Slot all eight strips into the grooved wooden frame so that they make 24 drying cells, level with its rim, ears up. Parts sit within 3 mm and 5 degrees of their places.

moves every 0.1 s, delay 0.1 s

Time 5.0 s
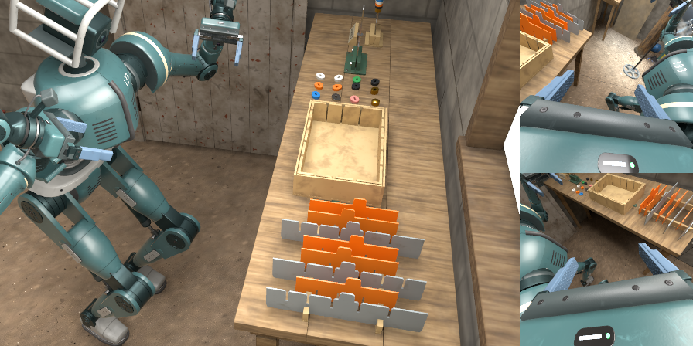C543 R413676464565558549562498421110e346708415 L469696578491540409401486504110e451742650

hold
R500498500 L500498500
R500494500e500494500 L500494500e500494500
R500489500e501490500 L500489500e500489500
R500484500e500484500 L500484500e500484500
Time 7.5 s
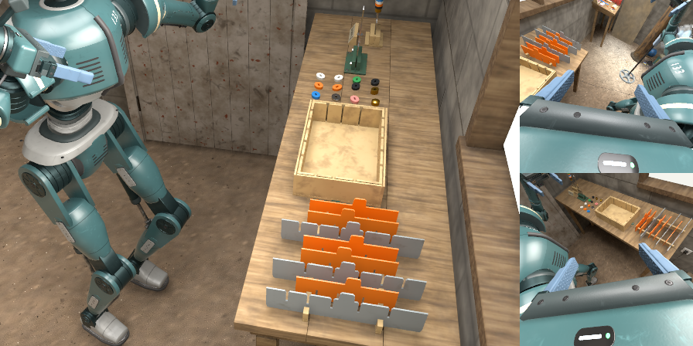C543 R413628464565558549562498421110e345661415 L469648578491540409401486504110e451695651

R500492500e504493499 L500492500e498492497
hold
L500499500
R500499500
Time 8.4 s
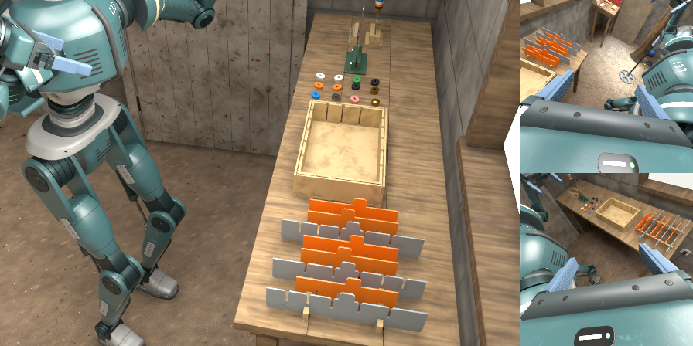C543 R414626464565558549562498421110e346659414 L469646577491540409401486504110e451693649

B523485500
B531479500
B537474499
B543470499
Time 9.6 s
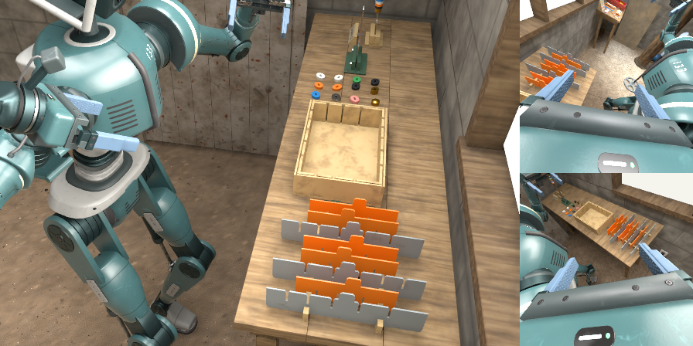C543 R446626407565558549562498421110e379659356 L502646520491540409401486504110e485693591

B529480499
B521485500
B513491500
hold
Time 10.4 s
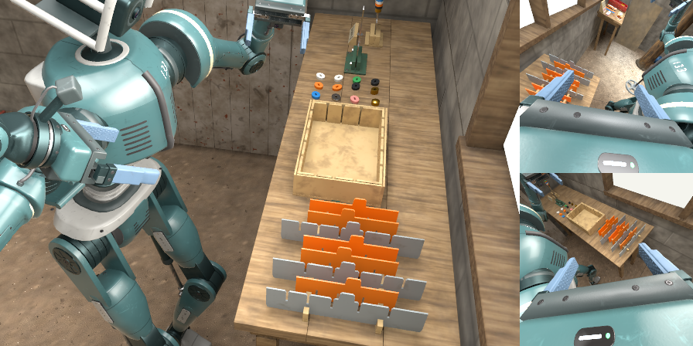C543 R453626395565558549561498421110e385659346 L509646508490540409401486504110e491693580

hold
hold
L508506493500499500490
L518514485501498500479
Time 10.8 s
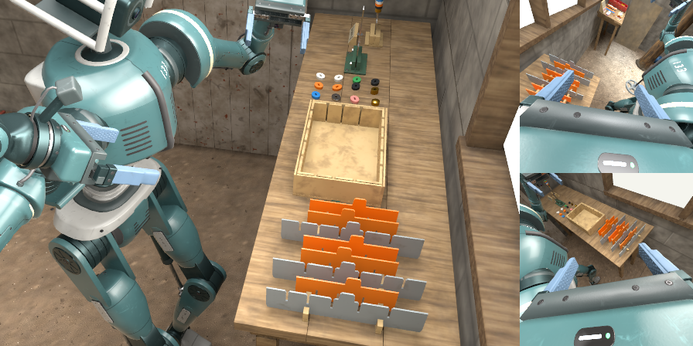C543 R453626394565558549561498421110e385659346 L509646507491540409401486504110e491693580

L528524476503493499500
L535531470505487499477
L539537467508481499500
L539539467510477500485
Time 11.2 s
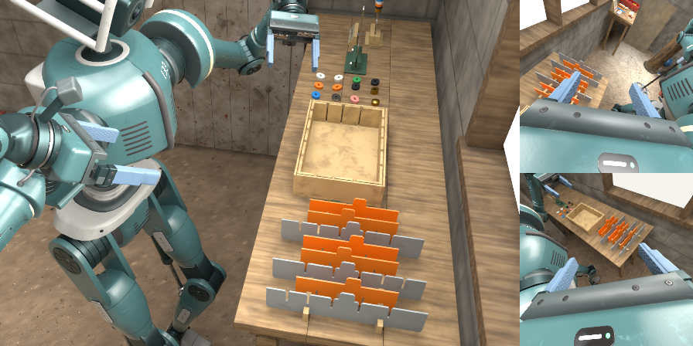C543 R453626394565558549561498421110e385659346 L522658496503545411401487490079e490692581

L532536471509477500500
L525532476508479500500
L522530479508480501489e515476503
L521530480508480502500e525495485
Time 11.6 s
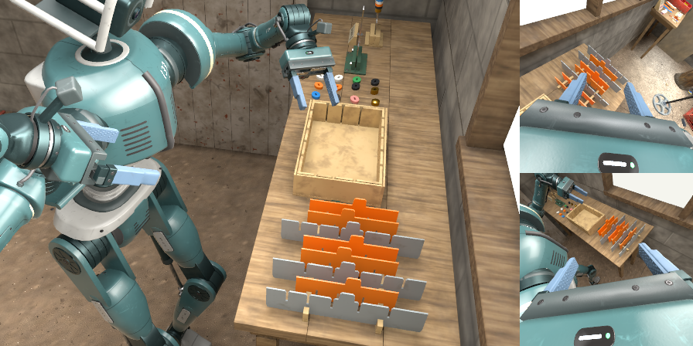C543 R453626394565558549561498421110e385659346 L535674484530558424410490457064e494681584

L520531480508480503500e530522465
L519532478507479503490e529535452
L520539475509475505500e529534443
L522546473510471507488e526530435
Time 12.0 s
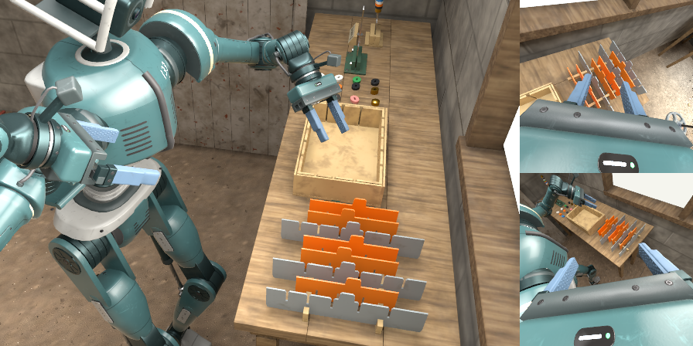C543 R453626394565558549561498421110e384659346 L544689475548567444428493431047e507693565

L520551473510469509500e522520439
L516554475509470510487e521504450
L513554480507474508500e519492466
L511553485505480507500e515489477
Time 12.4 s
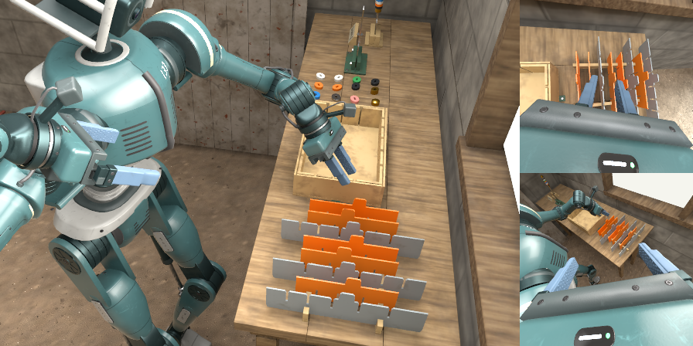C543 R453626394565558549561498421110e384659346 L552711464556580478465498406026e516697543

L507543492503488505500e509491488
L503531497501495502500e502498497
L500516499
L500506500
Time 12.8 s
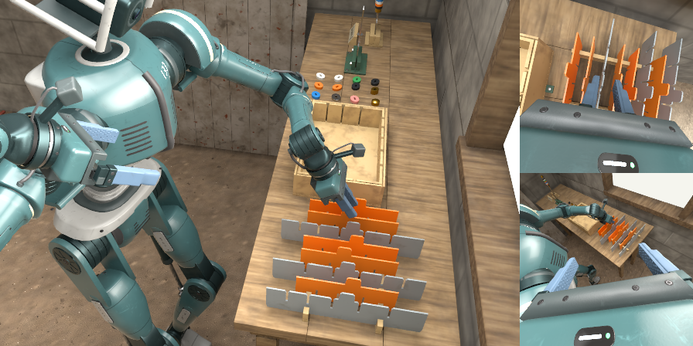C543 R453626394565558549561498421110e384659346 L554728461554583490480501402026e518695540

hold
hold
L502508501
L505517502500499500500
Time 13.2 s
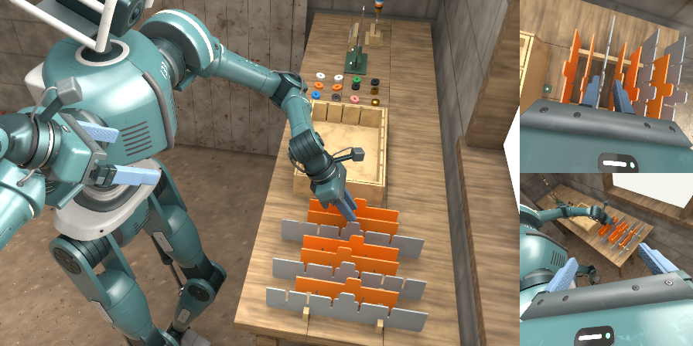C543 R453626394565558549561498421110e384659346 L555729461554583489480500402026e518696540

L507523502
L508525500500500500490
L506523499
L505517499
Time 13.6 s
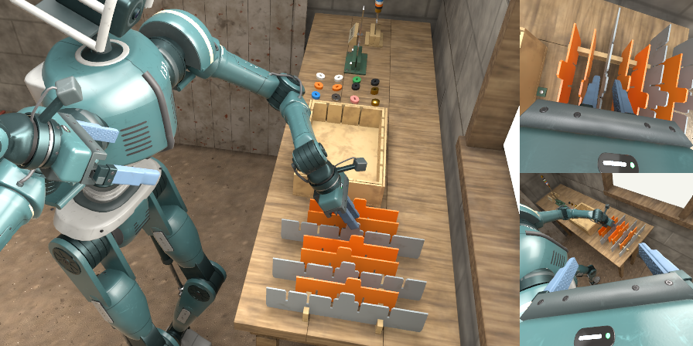C543 R453626394565558549561498421110e384659346 L558739461554583490481501402016e516698540

L502509499
hold
L500500500
L500500500500500500485
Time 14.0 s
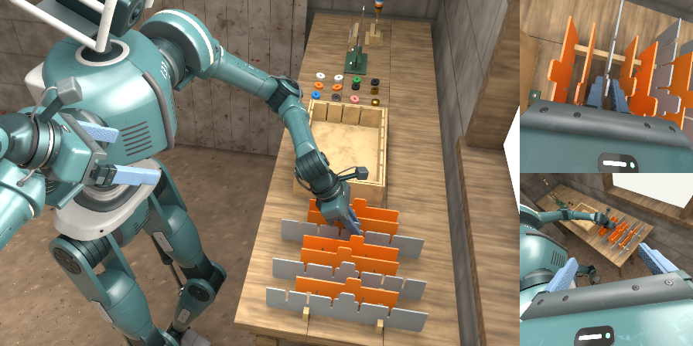C543 R453626394565558549561498421110e384659346 L558742461554583490481501402016e515699540

hold
hold
hold
hold
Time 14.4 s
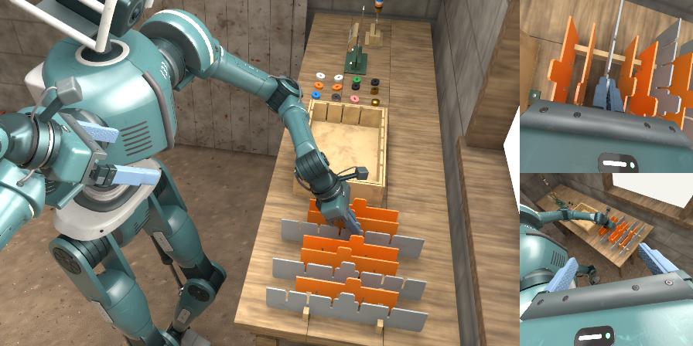C543 R453626394565558549561498421110e384659346 L558743461554583490481501402003e515699540

hold
L500489500
L500475500
L500461500
L500452502
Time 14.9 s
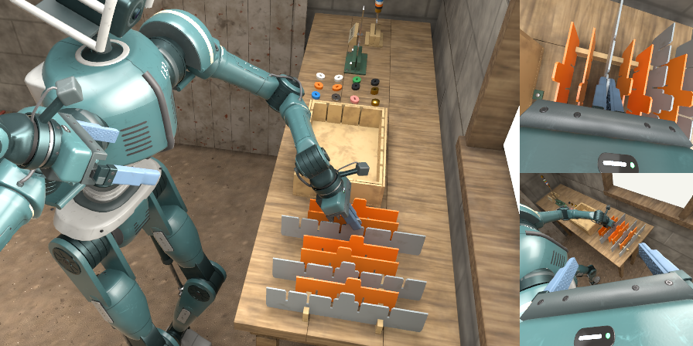C543 R453626394565558549561498421110e384659346 L558735461554583490481501402003e517696540

L501448512501503500500
L501450524501508500500
L501466540500519500500
L501484552500530500500
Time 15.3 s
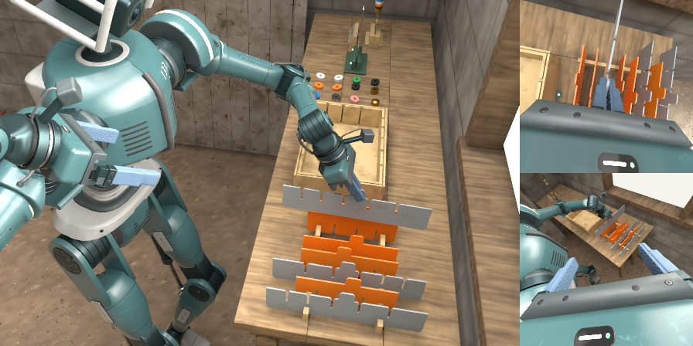C543 R453626394565558549561498421110e384659346 L559714468553584485472501404003e519686552

L500495558500537500500
L499499557500538500500
L498500552499535500500
L499500547500531500500
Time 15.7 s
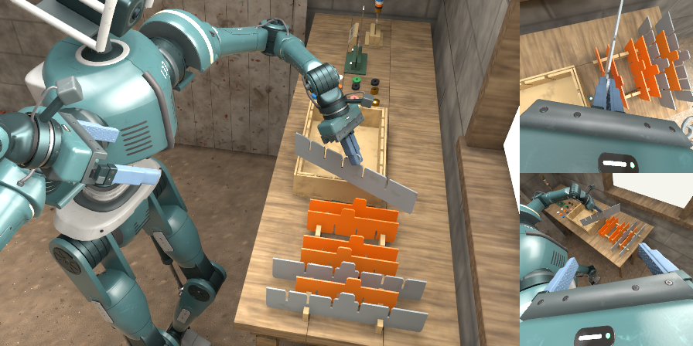C543 R453626395565558549561498421110e384659346 L558712493537584460426500432003e502668583

L499499544500529500500
L498499544500529500500
L498500545500529499500
L498500548500531499500
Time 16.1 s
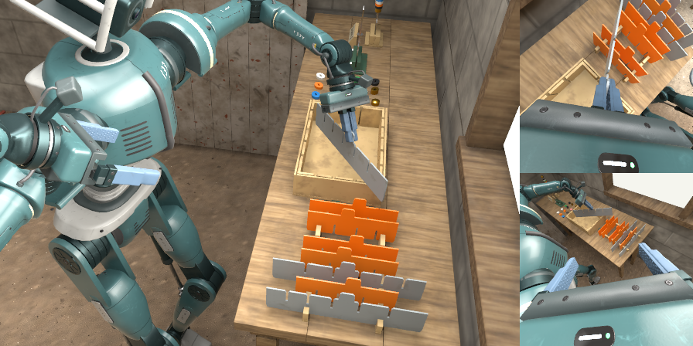C543 R453626394565558549561498421110e384659346 L558712513516584448405500470003e493655591

L498500554500534500500
L498504556500530500500
L499511554500520500500
L499518541500510500500
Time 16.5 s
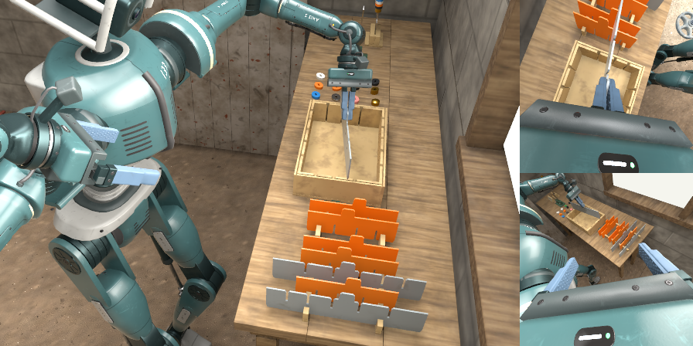C543 R453626394565558549561498421110e384659346 L557713537493584446401500513003e492654592

L499522523
L500518508
L500508502
hold
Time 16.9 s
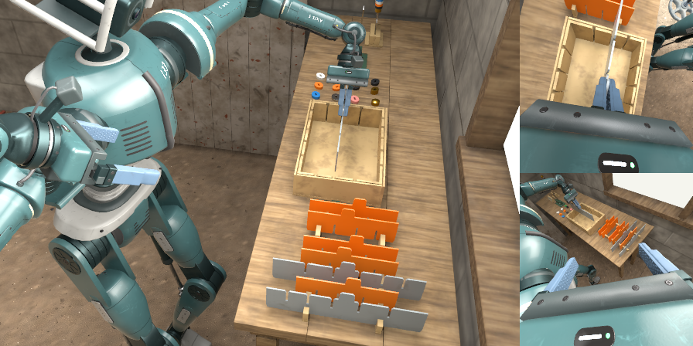C543 R453626394565558549561498421110e384659346 L557720546490584446402500519003e492655591

hold
L500500499
L500502500
L499507501
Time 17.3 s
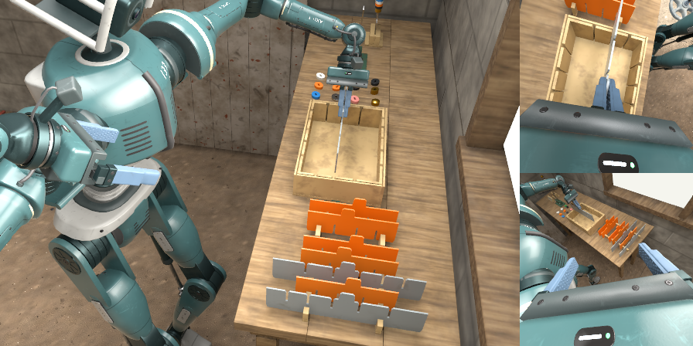C543 R453626394565558549561498421110e384659346 L557721546490584447402500519003e492655591

L498510502501500500500
L498511501
L499512500
L500514500
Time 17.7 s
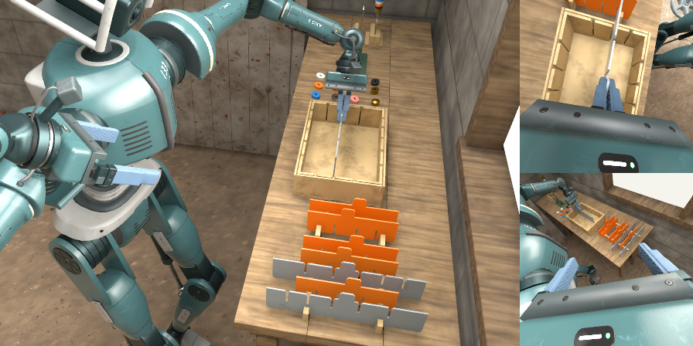C543 R453626394565558549561498421110e384659346 L556726546490584447402500519003e493656591

L500517500
L501520500
L501523500
L500524500
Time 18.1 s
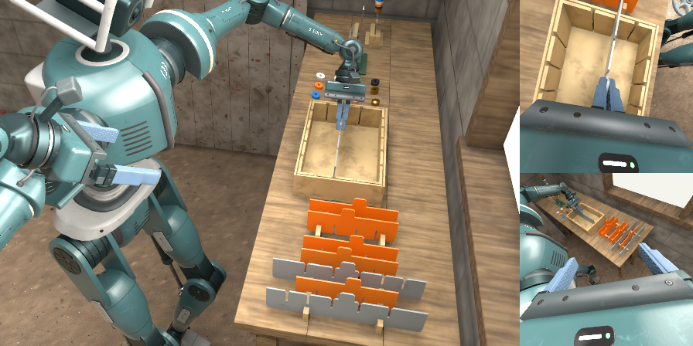C543 R453626394565558549561498421110e384659346 L556734546489584447402500519003e494661590

L500521500
L500516500
L500510500
L500504500
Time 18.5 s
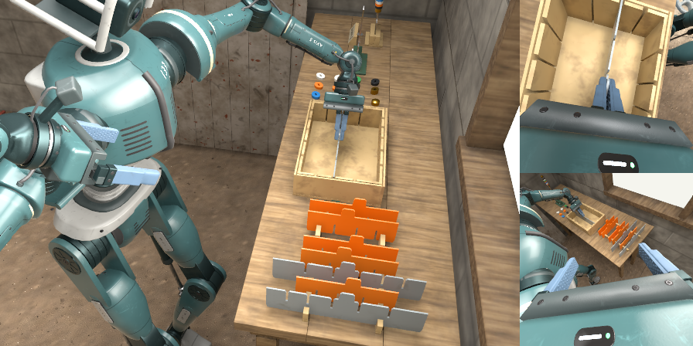C543 R453626394565558549561498421110e384659346 L556742546489584447402500519003e495665589

L500501500
hold
hold
L500501500500500500523
hold
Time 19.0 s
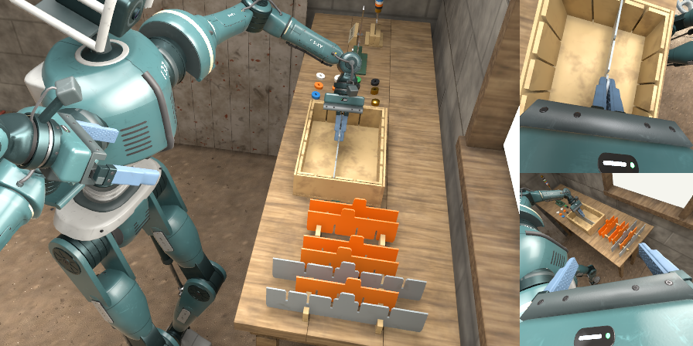C543 R453626394565558549561498421110e384659346 L556742546489584447402500519009e495665589

hold
hold
hold
hold
L500493501
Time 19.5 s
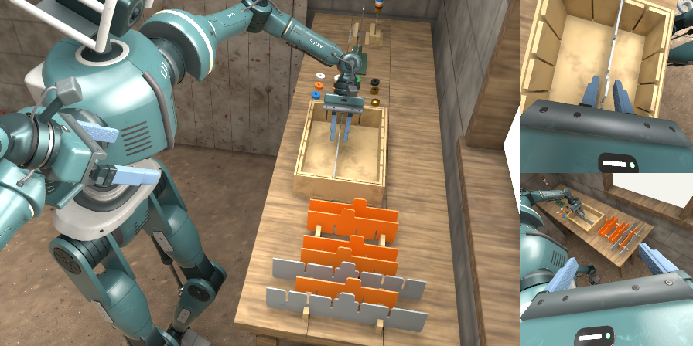C543 R453626394565558549561498421110e384659346 L556742546489584447402500519026e495665589

L501482505
L501471500
L499463486500498500500
L498467468500492500500
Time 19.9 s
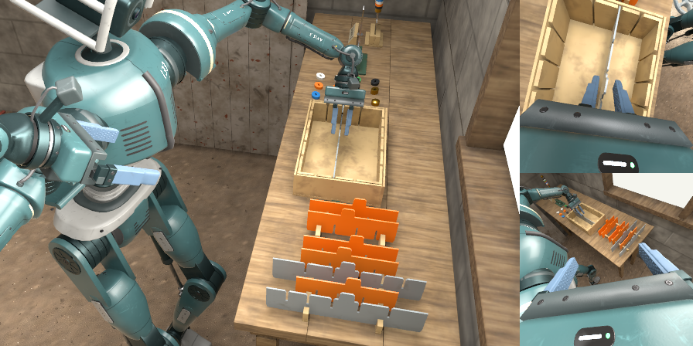C543 R453626394565558549561498421110e384659346 L557733546490584447402500519026e494659590

L496482451500484500500
L496494441500479500500
L496499440500476501500
L496500442500474501500
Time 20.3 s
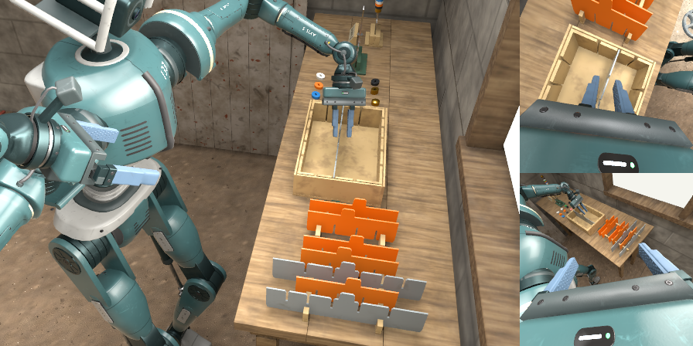C543 R453626394565558549561498421110e384659346 L555726524504585447400500494026e493658591

L497500445500474500500
L497499447499475500500e516522487
L497500447499476500500
L497499448500475500500
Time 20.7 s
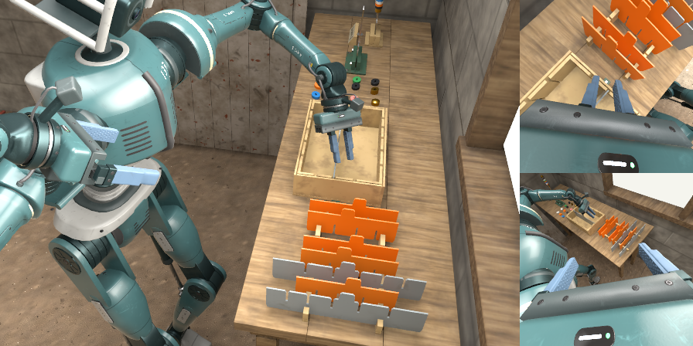C543 R453626394565558549561498421110e384659346 L554726500523584451409500458026e500668585

L497500447500474500500
L498500443500472500500
L497500441500471500500
L497499442500471499500
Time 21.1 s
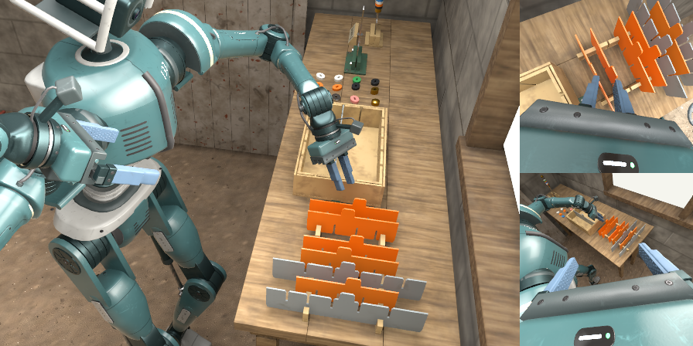C543 R453626394565558549561498421110e384659346 L552726475540584464432500426026e513687563

L495500442500472499500
L494502441500473500500e514520416
L493505441500477500500e514499422
L492507444500482500500e514482432
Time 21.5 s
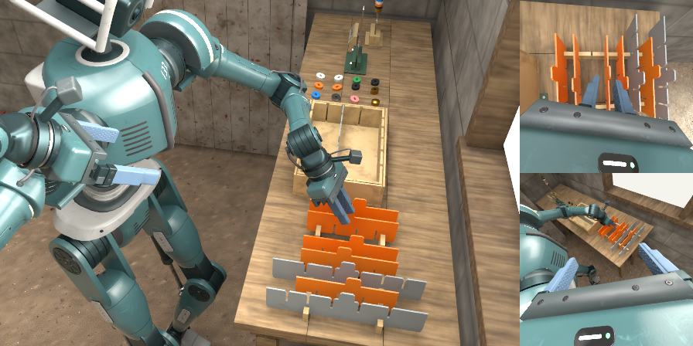C543 R453626394565558549561498421110e384658346 L550727449552584483467501405026e520695527

L494508456500489500500e510480450
L496509470e504486469
L498507485e501493486
L499503495499500500500e501497497
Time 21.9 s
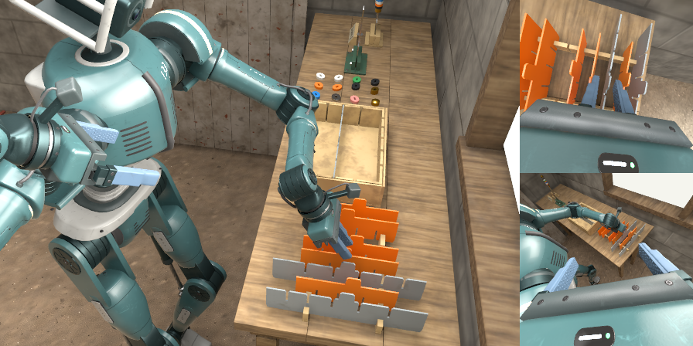C543 R453626394565558549561498421110e384658346 L548730432554583491481502402026e522689511

hold
hold
L503507500
L505515500
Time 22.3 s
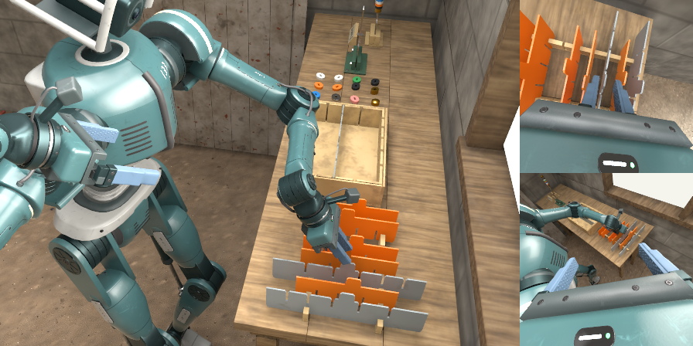C543 R453626394565558549561498421110e384658346 L548731432554583490481501402026e522689511

L506521500
L507523499500500500490
L506520498
L504515499e499501499
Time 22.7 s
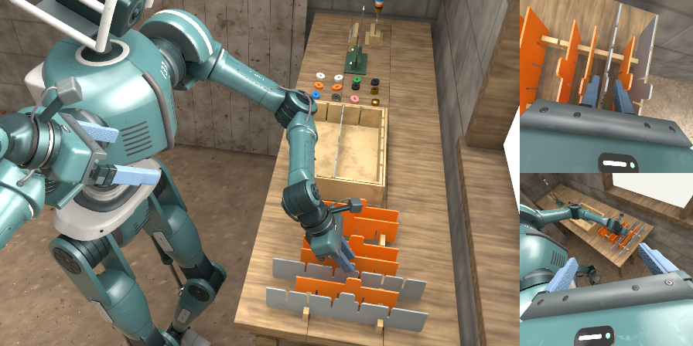C543 R453626394565558549561498421110e384658346 L551740431554583490481501402018e521692511

L502508500e501498500
hold
hold
L500499500500500500484
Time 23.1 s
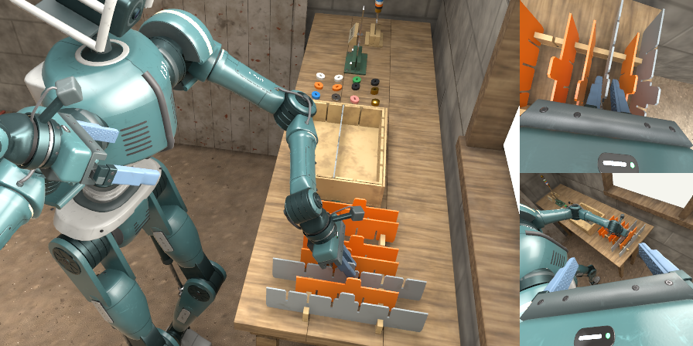C543 R453626394565558549561498421110e384658346 L552743431554583490481501402016e521691511

hold
L500500500
hold
hold
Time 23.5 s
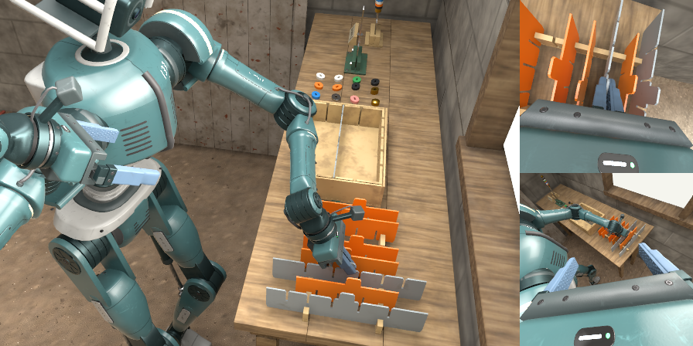C543 R453626394565558549561498421110e384658346 L552743431554583490481501402003e521691511

hold
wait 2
L500489500
L500476500
L500462500
